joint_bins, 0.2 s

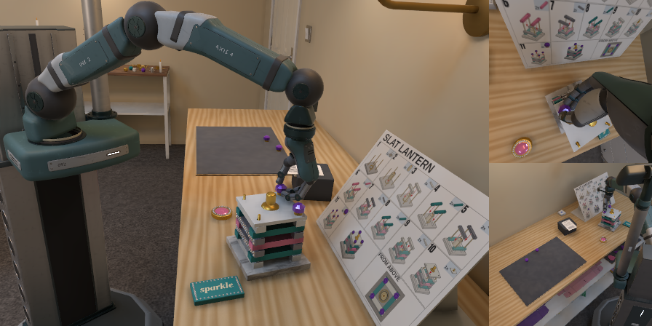R joints -30 50 61 69 27, 573 324 157, -60 -3 -80, 80 4 -60, 15, tips 16 32 125, 21 61 125, 4 62 124. Torso joints 615. Base. Camera 1082 -292 545, -67 63 -39, 67 74 5

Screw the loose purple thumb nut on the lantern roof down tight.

130 122 138 123 174 1 128 127 128 128 128 128 128 129 128 128 128 128 128
